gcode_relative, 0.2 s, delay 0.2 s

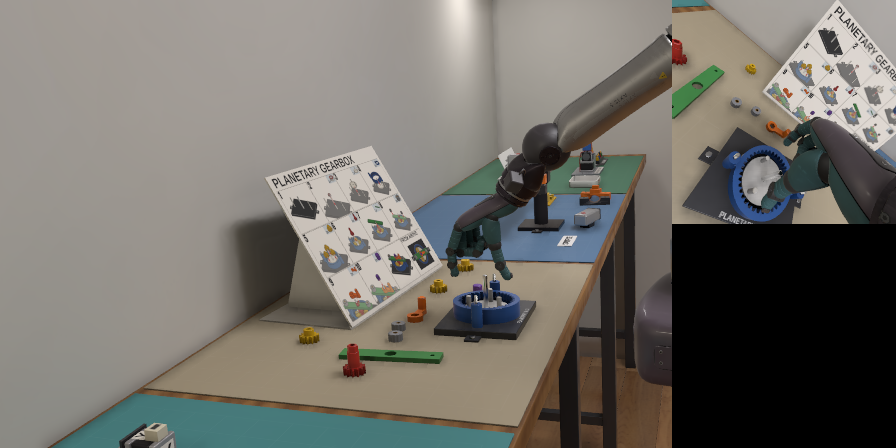R 468 -148 91, 2 -1 -100, 99 11 2, 52, tips 15 -2 125, 15 88 126, 6 43 74, -10 40 66, -21 39 60. Camera -91 1127 467, 54 -82 -20, -84 -53 -8

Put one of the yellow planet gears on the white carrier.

G91 G1 X9.0 Y7.0 Z2.5 A0.4 B-2.8 C-2.8 S36.5
M100 (thumb) 0.1 4.7 -0.4
M100 (index) 0.0 -6.5 0.1
